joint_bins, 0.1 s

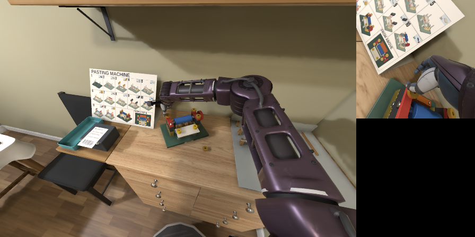R joints 101 19 -112 80 69 -55 68, 627 -21 115, 0 1 -100, 100 7 0, 16, tips 18 22 104, 13 65 105, 5 37 62, -8 34 56, -18 33 50. Torso joints 697. Base. Camera 135 -13 524, 72 -12 -68, -16 -99 0

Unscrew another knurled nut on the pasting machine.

129 132 128 136 125 125 133 90 127 126 128 128 128 128 128 128 128 128 128 128 128 128 128 128 128 128 128
